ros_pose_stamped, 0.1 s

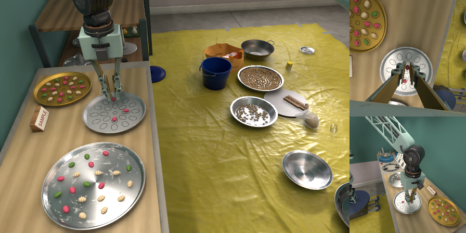R 724 675 71, -2 -1 -100, 3 -100 1, 14. Camera -53 538 658, 73 -8 -68, -11 -99 0
pose: {position: {x: 0.7238, y: 0.6749, z: 0.0709}, orientation: {x: 1.000, y: 0.017, z: -0.008, w: 0.004}}
gripper: {position: 0.0141}

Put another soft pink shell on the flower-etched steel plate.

pose: {position: {x: 0.7275, y: 0.6746, z: 0.0677}, orientation: {x: 1.000, y: 0.010, z: 0.000, w: 0.000}}
gripper: {position: 0.0140}
